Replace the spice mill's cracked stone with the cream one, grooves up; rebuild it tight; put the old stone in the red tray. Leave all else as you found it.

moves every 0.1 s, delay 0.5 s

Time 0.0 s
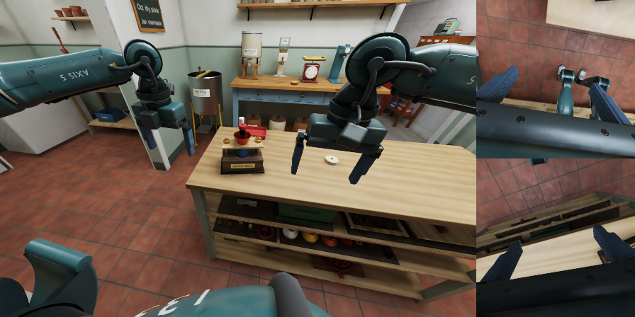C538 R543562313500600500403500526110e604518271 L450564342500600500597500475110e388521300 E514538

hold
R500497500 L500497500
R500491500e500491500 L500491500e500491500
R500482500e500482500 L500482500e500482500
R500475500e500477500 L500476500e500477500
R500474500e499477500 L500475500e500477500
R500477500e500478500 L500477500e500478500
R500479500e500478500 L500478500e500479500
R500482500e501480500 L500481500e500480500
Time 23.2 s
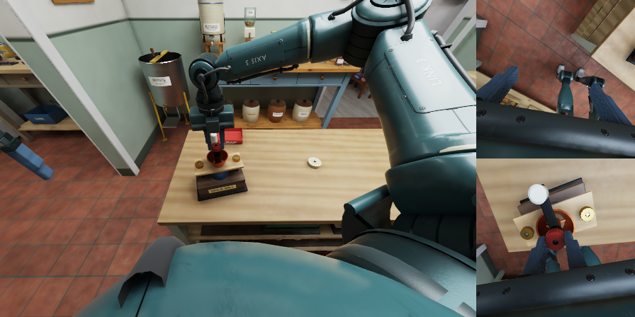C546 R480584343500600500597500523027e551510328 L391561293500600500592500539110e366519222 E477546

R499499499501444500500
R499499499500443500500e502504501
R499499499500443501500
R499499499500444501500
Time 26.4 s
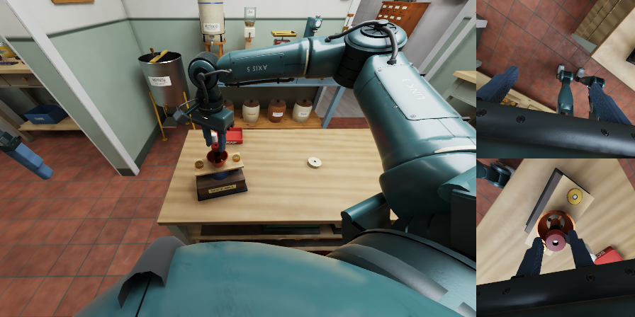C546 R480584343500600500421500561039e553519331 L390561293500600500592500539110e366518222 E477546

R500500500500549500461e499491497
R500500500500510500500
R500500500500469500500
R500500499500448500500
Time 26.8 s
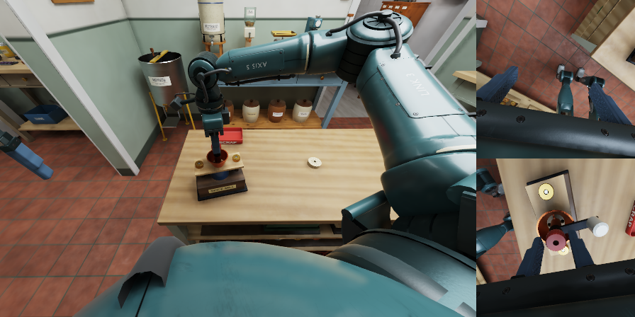C546 R480584343500600500492500600039e552516330 L391561293500600500592500539110e366518222 E477546

R500500499500443500500
R500500499500443500500e501507502
R500500499500444500500
R499500499500444500500
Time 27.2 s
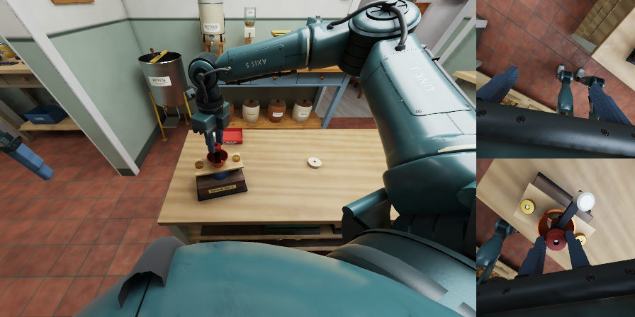C546 R480584343500600500545500589029e552514329 L391561293500600500592500539110e366519222 E477546

R499500499500443500500e501507502
R499500499500444500500
R499500499500443500500
R499500499500443500500e500505501
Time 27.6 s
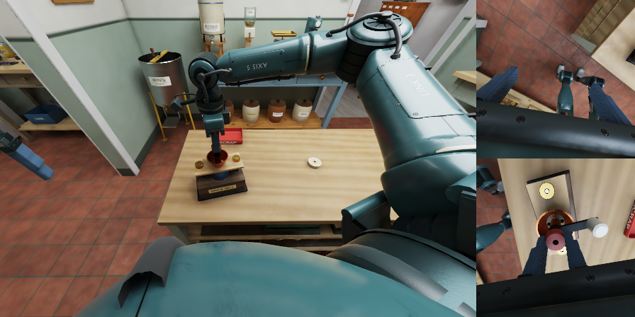C546 R480584343500600500468500595027e553517330 L391561293500600500592500539110e366519222 E477546

R499500499500443500500
R500500500500444500500
R499500500499443500500e501505501
R499500500500444500500
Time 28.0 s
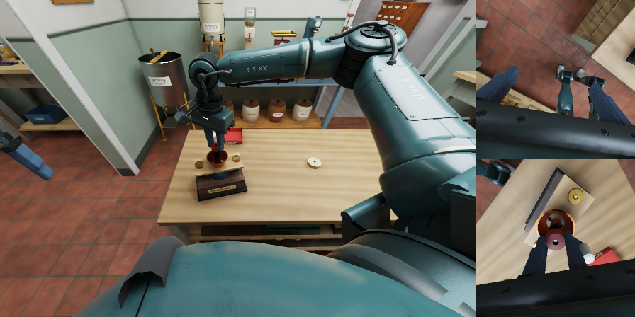C546 R480584343500600500409500541027e553521331 L390561293500600500592500539110e366519222 E477546

R499499499500448500500
R499498499500467500500
R499496499
hold
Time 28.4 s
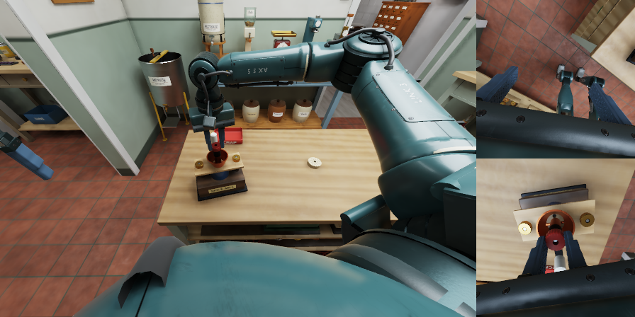C546 R480584343500600500409500459027e553523332 L390561293500600500592500539110e366519222 E477546

R499498500500500501500
hold
hold
R500496499
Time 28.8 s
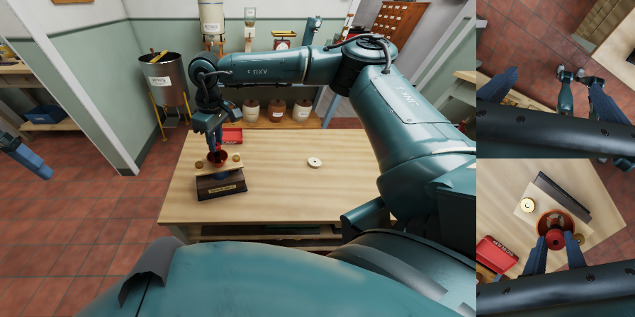C546 R480583343501600500456500410027e553525332 L390561293500600500592500539110e366519222 E477546

R501491500500502500500
R508487505500511500500
R517488513500521500500e514493497
R528498521500527500500e522496496
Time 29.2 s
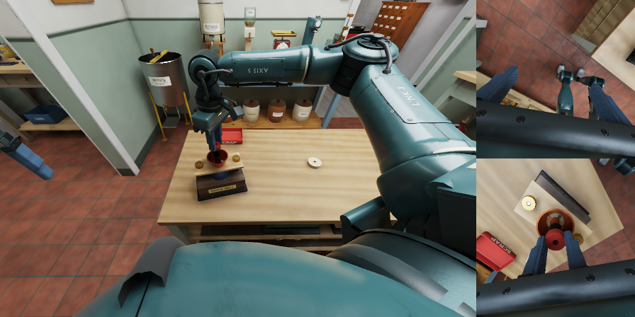C546 R480583343500600500458500409027e554525332 L390561293500600500592500539110e366519222 E477546

R536511525499528500500
R539520527500527500500
R539524528500526500500
R538524527500525499500
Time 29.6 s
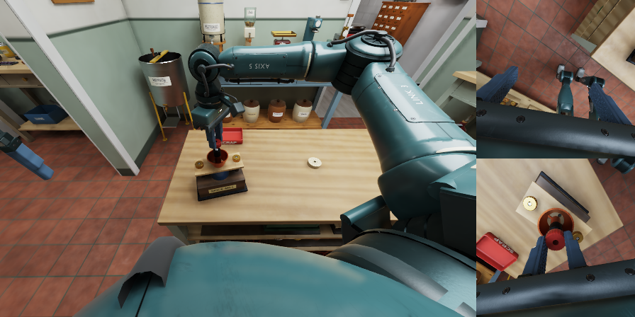C546 R481579344500600500452500412027e555523332 L391561293500600500592500539110e366519222 E477546

R538524527500524499500
R538524527500524500500
R538524527501525500500e518509494
R537524527501524500500e514508495
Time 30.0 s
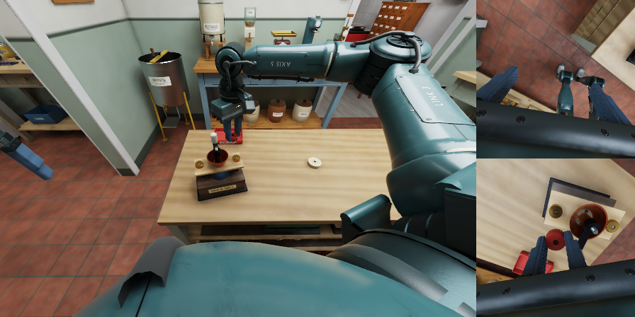C546 R495582354500600500422500438027e566524330 L391561293500600500592500539110e366519222 E477546

R537524527500524500500e511509496
R538525527500525500500
R536525526500525500500
R534530524500526500500
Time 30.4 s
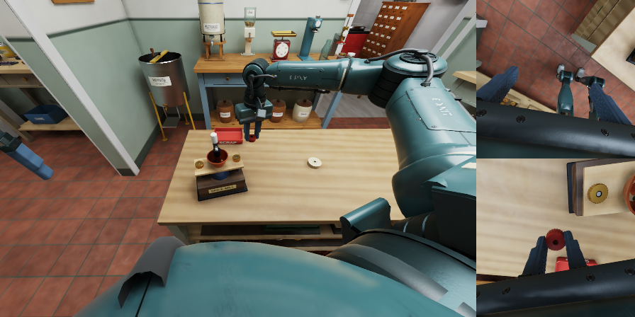C546 R512593365500600499404500471027e576530327 L391561293500600500592500539110e366519222 E477546

R530536521501527500500
R523541516501527500500
R516543512500526500500
R509537507500521500500
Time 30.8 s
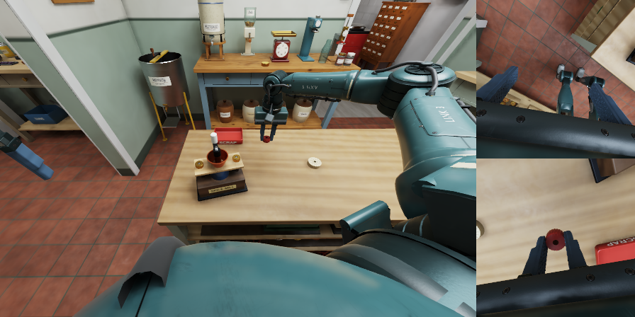C546 R528603377500600500400500507027e581534325 L391561293500600500592500539110e366518222 E477546

R504528503501514499500
R500517501501507500500
R500511500
R499505500500500500500
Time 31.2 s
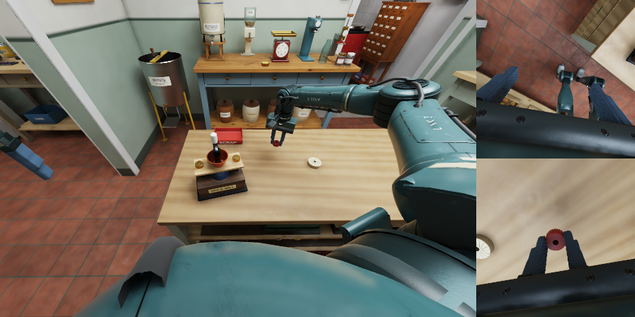C546 R541618385500600500411500546027e581541326 L390561293500600500592500539110e366518222 E477546

hold
hold
R500502500500500500514
hold
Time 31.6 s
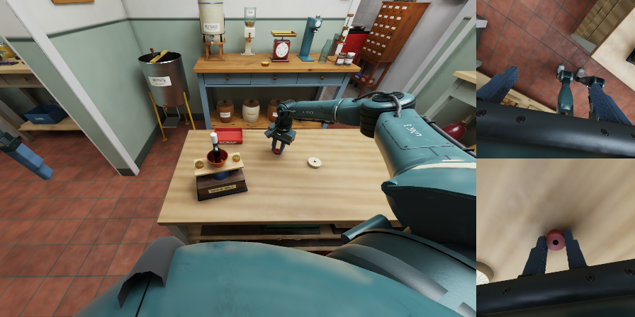C546 R544631387500600500424500565027e577547327 L391561293500600500592500539110e366518222 E477546

hold
R500500500500499500500
hold
hold
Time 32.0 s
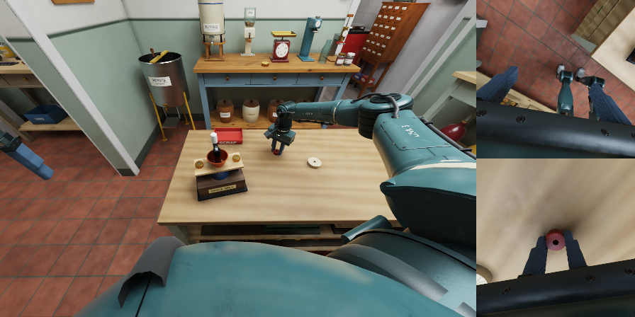C546 R544632387500600500424500565027e577548327 L391561293500600500592500539110e366519222 E477546

hold
R499490500500501500500
R498480498500504500500
R491468493500516500500e508480498
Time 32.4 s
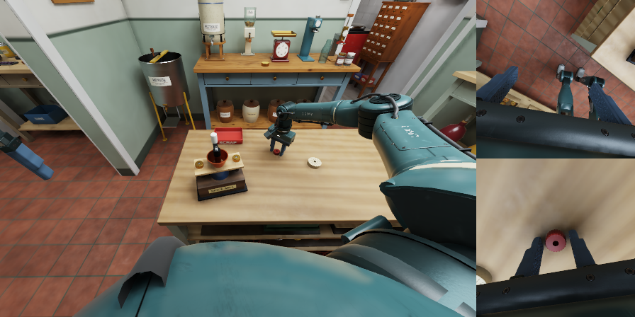C546 R544633387500600500424500565041e577548327 L391561293500600500592500539110e366519222 E477546

R482462487500528500500
R472461481500534500500
R467465476499535500495
R464467474499534500500
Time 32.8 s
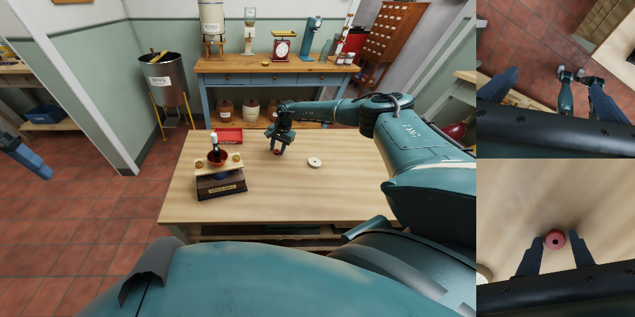C546 R543630387500600500425500566041e577547327 L391561293500600500592500539110e366518222 E477546

R463469474500534500500
R462470473500534500500
R462471473499534501500e488481503
R462470473499534501500e484480504
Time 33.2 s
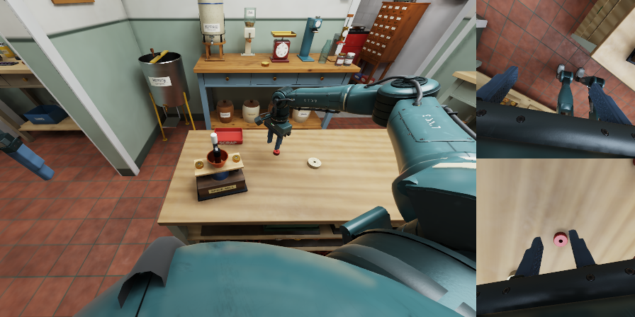C546 R534615381500600500456500590040e580539326 L391562293500600500592500539110e366519222 E477546

R462470473500533500500e483484504
R462470473500534500500e480484504
R462471474499534500500
R462471473499534500500
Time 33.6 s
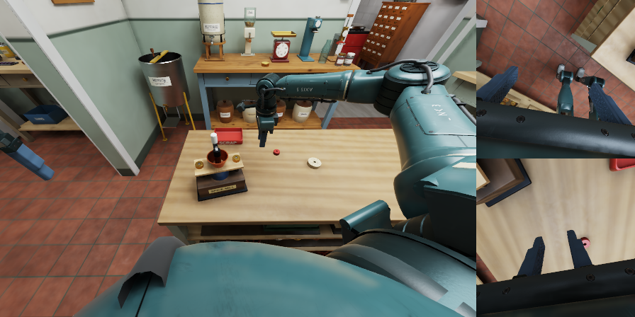C546 R518601370500600500505500600036e578533326 L390562293500600500592500539110e366519222 E477546

R462472473500534500500
R463476473500536500500
R464481475500537501500
R475494482499531500500
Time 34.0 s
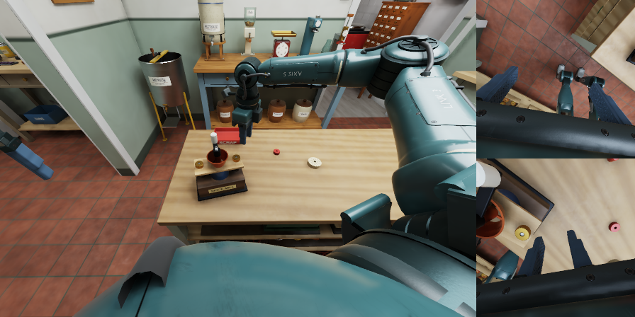C546 R502588358500600500552499585036e571524328 L390561293500600500592500539110e366518222 E477546

R487504491499522500500e487495500
R495506497500512500500
hold
hold
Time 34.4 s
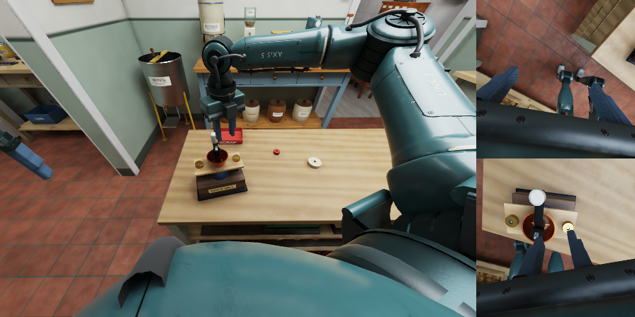C546 R485577347500600500588500548036e559517329 L391561293500600500592500539110e366518222 E477546

R500500500
R500502500
R500512500500501501500
R501522500500502501500
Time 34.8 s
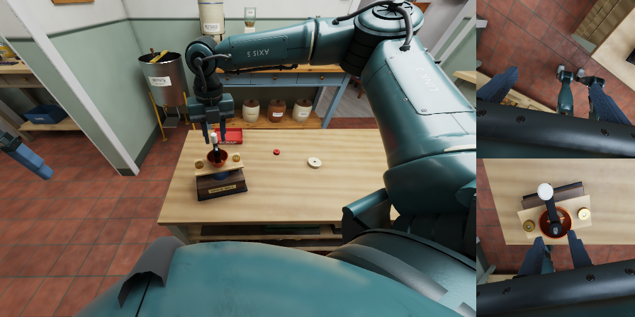C546 R480577343500600500597500522036e553514329 L391561293500600500592500539110e366518222 E477546

R501527500
R500525500500501500500
R500516500
R500507500
hold
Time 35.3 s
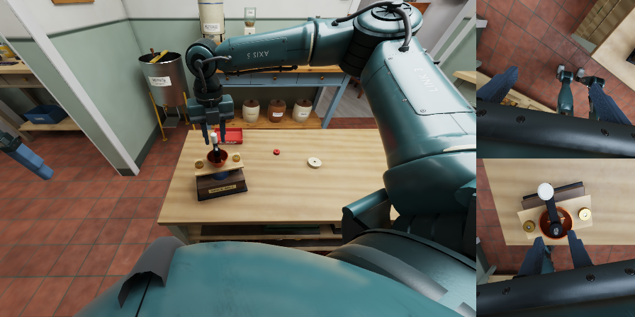C546 R480579343500600500598500522036e553515330 L391561293500600500592500539110e366519222 E477546

hold
R500500500500500500477
hold
hold
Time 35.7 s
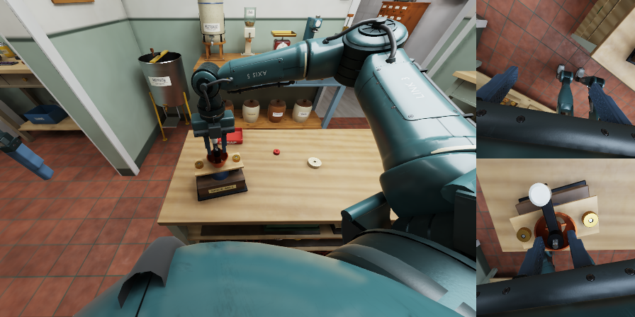C546 R480589343500600500598500520036e552519331 L391561293500600500592500539110e366519222 E477546

hold
hold
hold
hold
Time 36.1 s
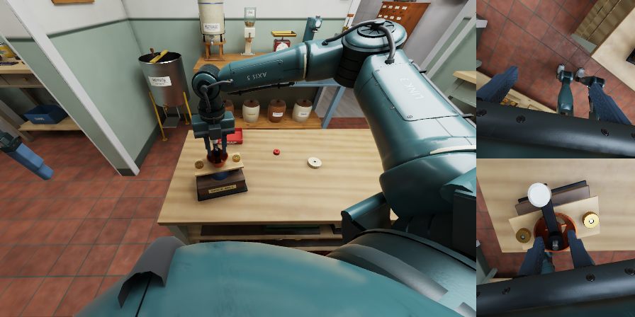C546 R480590343500600500598500520032e552519331 L391561293500600500592500539110e366519222 E477546

hold
R500495500
R500488500
R500477500
R500468500500499500500
R500456500500494500500
R500449500500489500500e500478492
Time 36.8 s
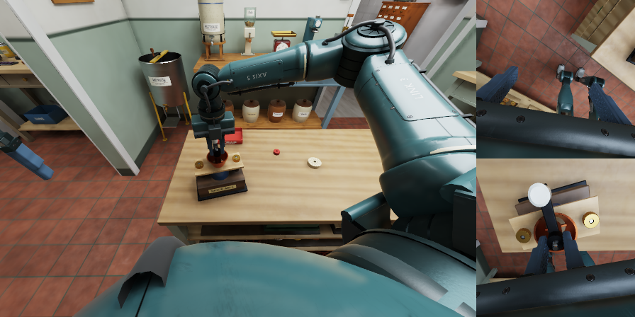C546 R480590343500600500598500520023e552519331 L391561293500600500592500539110e366519222 E477546

R500445500500487500500
R500445500500486500500
R500446500500487499500
R499446500500487499500
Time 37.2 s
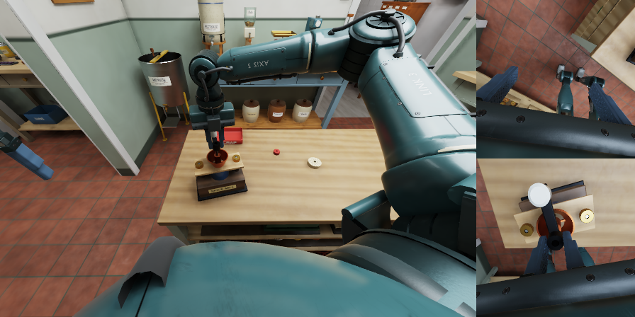C546 R480581343500600500598500521023e553516330 L391561293500600500592500539110e366519222 E477546

R499445501500486500500
R499448502501485500500
R497458507501483500500
R493472513500481500500e481487492
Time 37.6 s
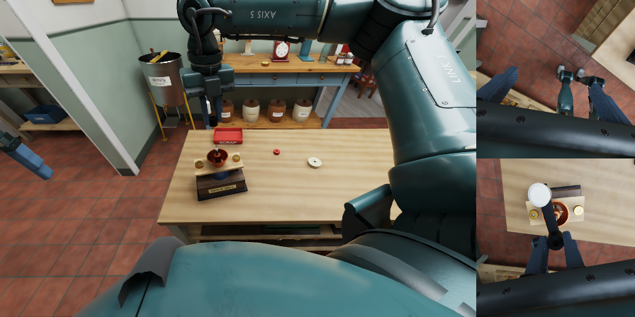C546 R480558343499600500592501538023e553507326 L391561293500600500592500539110e366518222 E477546

R488500521500481500500e481495497
R485524527501481500500e482509504
R486540529501483500500e484520510
R486545528500485500500e485524511
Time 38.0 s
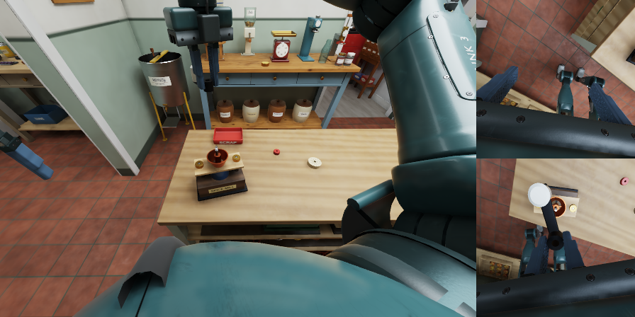C546 R480537343500600500584500554023e549499323 L391561293500600500592500539110e366518222 E477546

R486546526500486501500
R486546525501487501500
R487547524501487500500
R489548521500486500500
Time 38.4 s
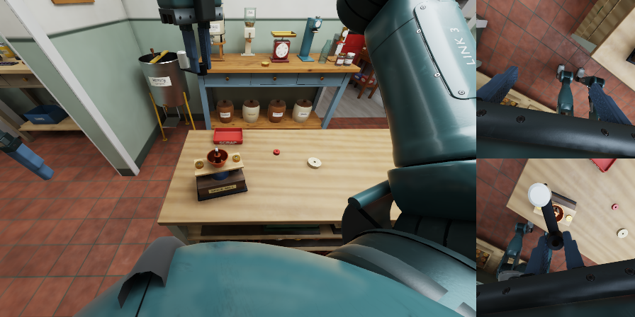C546 R476530350500600500566500575023e541499322 L391561293500600500592500539110e366519222 E477546

R491551517500486500500
R493551513501486501500
R495552509501486501500
R497554505500486500500
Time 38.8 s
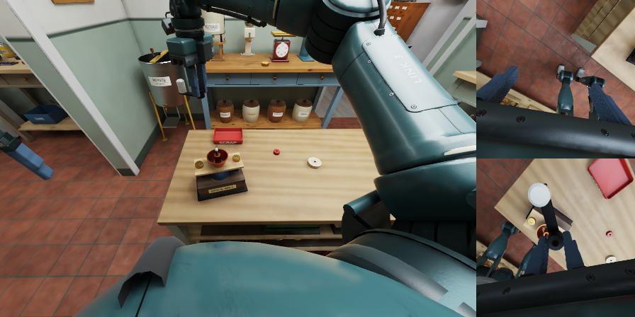C546 R470552363500600500545500589023e534509326 L391561293500600500592500539110e366518222 E477546

R499555502500486500500
R499553501500487501500
R500554500500487501500
R500554500501487500500
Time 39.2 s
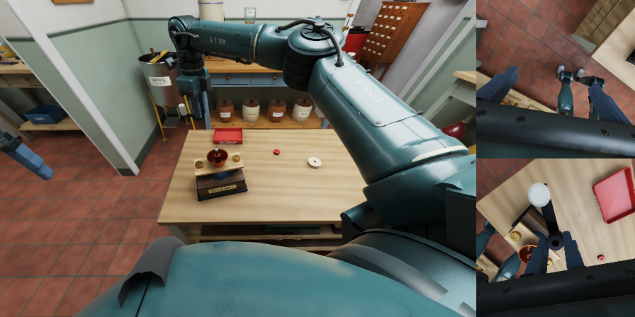C546 R466574371500600500526500597023e528521329 L391561293500600500592500539110e366518222 E477546

R500554499501487500500
R499552500500487500500
R500543500500489500500
R500533500500492500500
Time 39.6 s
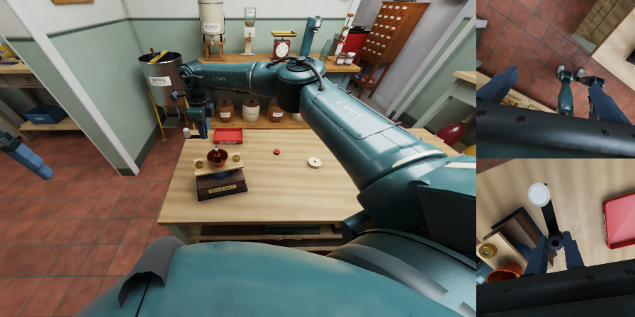C546 R465595372500600500507500600023e526534331 L391561293500600500592500539110e366518222 E477546

R500520500
R499512500500499501500
R500504500
hold
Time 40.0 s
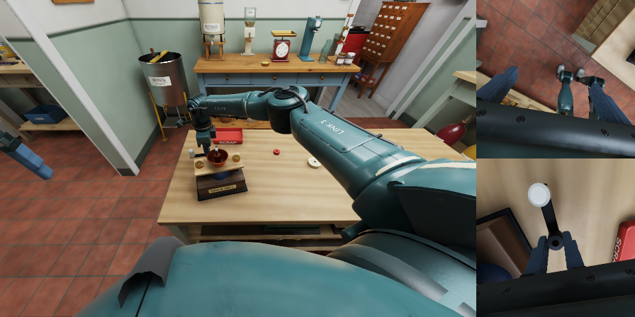C546 R465621373500600500485500599023e523547330 L390561293500600500592500539110e366518222 E477546

hold
hold
R500501500500500499513
hold
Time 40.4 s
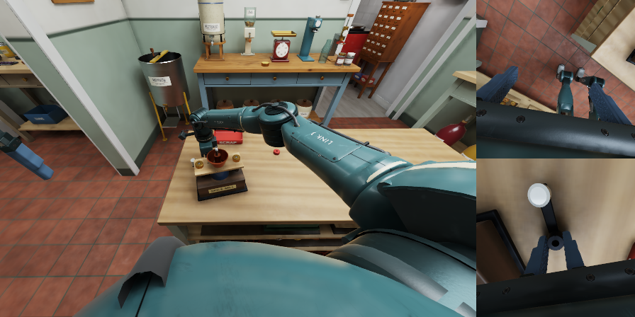C546 R465631373500600500478500598023e520553328 L391561293500600500592500539110e366518222 E477546

R500500500
hold
hold
hold
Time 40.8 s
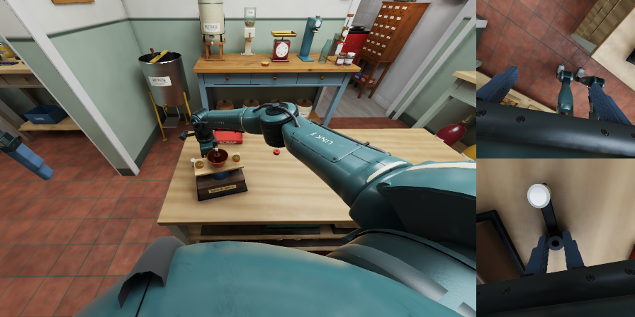C546 R465631372499600500478500598025e521553328 L391561293500600500592500539110e366519222 E477546

R500492500
R500482500
R500467501500505500500
R501456500500510500500
R501450498500513500500
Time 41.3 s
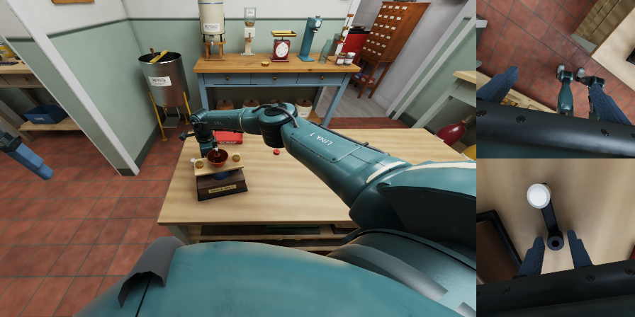C546 R465632372500600500478500598036e520553328 L391561293500600500592500539110e366519222 E477546

R503449495500514500495
R505450490500515500500
R508452484500515500500
R512456477499515500500
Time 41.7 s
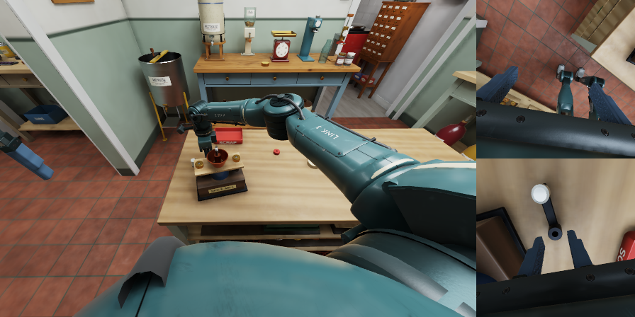C546 R465621373500600500483500598036e522549329 L391561293500600500592500539110e366518222 E477546

R515460472499515500500
R518464468499515500500
R519468465499514500500e530474497
R519474463499515499500
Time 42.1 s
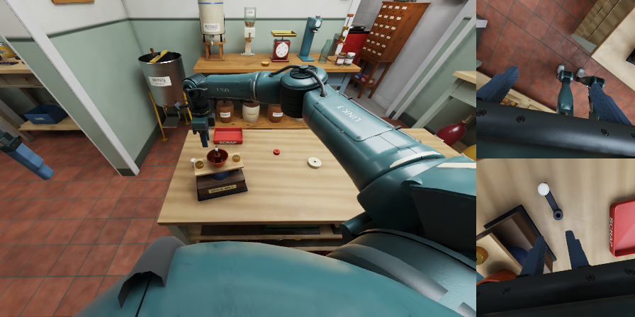C546 R466600369500600501504499600031e530536332 L391561293500600500592500539110e366518222 E477546

R518479464499516499500
R514492474499513500500
R508504485499509500500
R503507494499505500500
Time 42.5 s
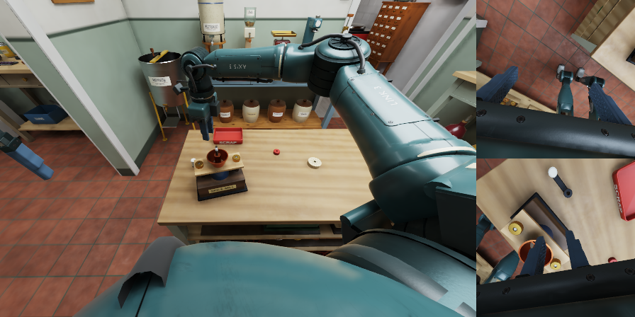C546 R473583357499600500526500597031e542524332 L391561293500600500592500539110e366519222 E477546

hold
R500500500500500500500
hold
R500501500
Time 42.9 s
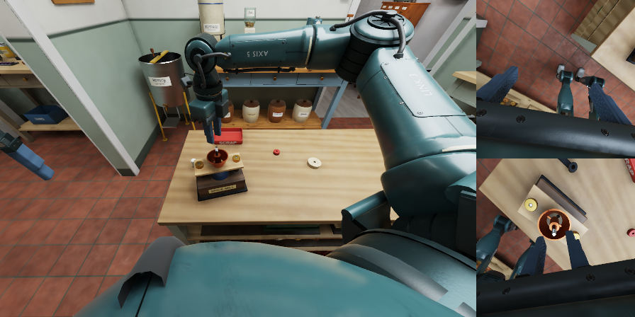C546 R480577344500600500545500590031e553517330 L390562293500600500592500539110e366519222 E477546

R500507500
R500516500
R500527500
R500535500
R500531500
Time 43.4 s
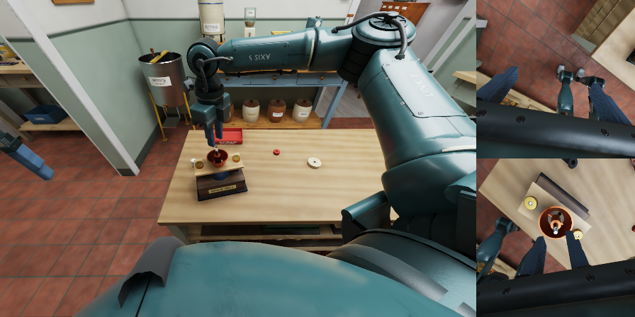C546 R480578343500600500547500588031e554518330 L390562293500600500592500539110e366519222 E477546

R500521500
R500511500
R500505500
hold
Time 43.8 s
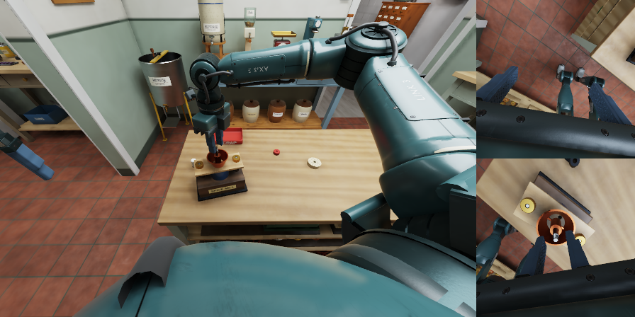C546 R480586343500600500547500588031e553521331 L391562293500600500592500539110e366519222 E477546

hold
R500500500500500500479
hold
hold
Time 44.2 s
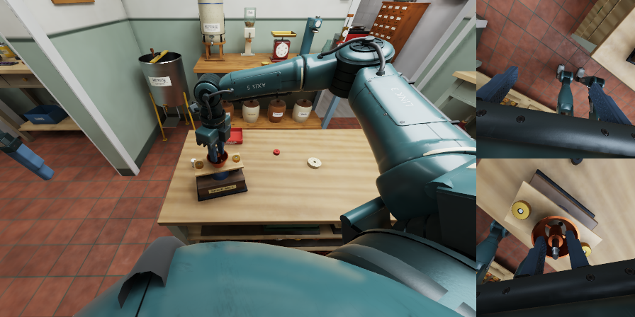C546 R480594343500600500547500588031e553525332 L391562293500600500592500539110e366519222 E477546

hold
hold
hold
R500494500
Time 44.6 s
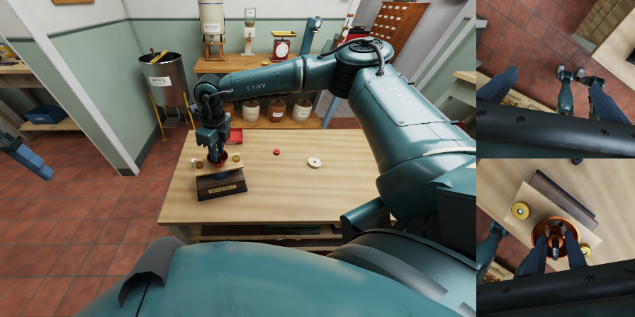C546 R480595343500600500547500588024e553525332 L391562293500600500592500539110e366519222 E477546

R500487500
R500476500
R500467500
R500460500e500480495
R500461501500502500500e500479494
R500469510500513500500
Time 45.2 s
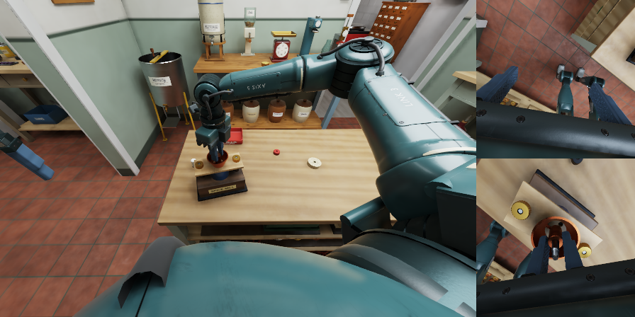C546 R480594343500600500547500588021e553525332 L391562293500600500592500539110e366519222 E477546

R502481521500525500500
R503497534500532500500
R504510543500534500500
R504520547500534500500
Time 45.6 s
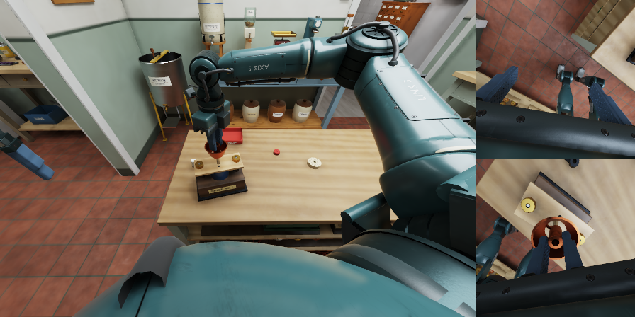C546 R480581343500600500547500588021e554519331 L390562293500600500592500539110e366519222 E477546

R503524545500532500500
R503530540501532500500
R503536535501533500500
R503543528500534500500
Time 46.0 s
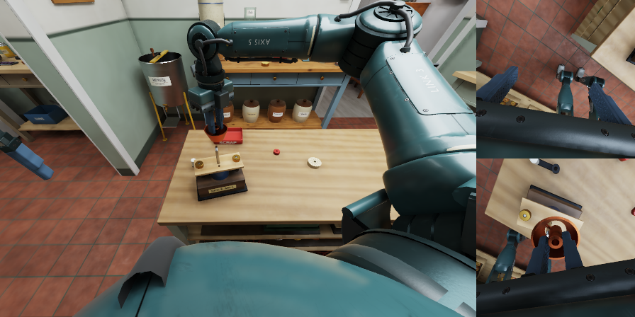C546 R481572352500600500572500569021e552515330 L390561293500600500592500539110e366519222 E477546

R502547520500534500500
R500550511501532500500
R500550505501531500500
R500551501500530500500
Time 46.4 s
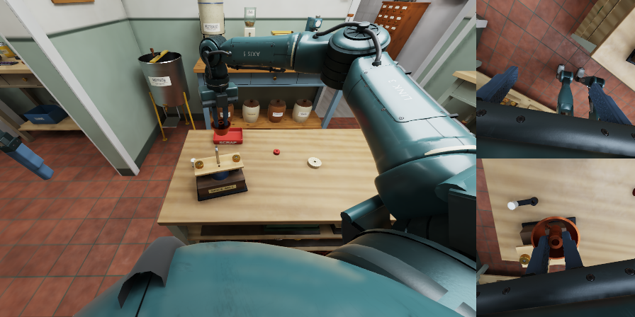C546 R482580368500600499595501533021e546521332 L391561293500600500592500539110e366518222 E477546

R500547500500527500500
R500538500500522500500
R500526500500515500500
R500516500500508500500
